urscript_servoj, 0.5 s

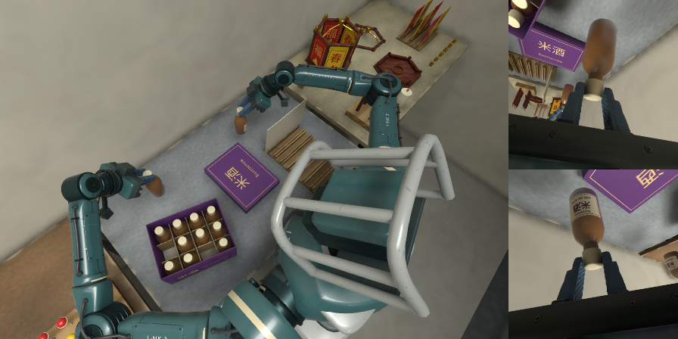R joints 98 60 -98 96 106 -50 -19, 561 -226 239, 41 49 -77, -77 64 0, 26. L joints 76 47 -60 84 105 -79 -42, 551 174 275, 14 -62 -77, 98 22 0, 26. Torso joints 368. Base. Camera 89 227 1008, 31 -36 -88, -71 -71 4
servoj([1.7149, 1.0504, -1.7153, 1.6838, 1.8443, -0.8726, -0.3298]) # right
rq_move(196) # right
servoj([1.3339, 0.8159, -1.0399, 1.4709, 1.8342, -1.3851, -0.7353]) # left
rq_move(196) # left
set_torso([0.368])
set_base([0.000, 0.000, 0.0000])

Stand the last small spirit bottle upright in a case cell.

servoj([1.7759, 0.9663, -1.7146, 1.9218, 1.8132, -0.8612, -0.1996]) # right
rq_move(255) # right
servoj([1.2771, 1.0417, -0.9764, 1.6224, 2.0751, -1.6094, -1.0639]) # left
rq_move(254) # left
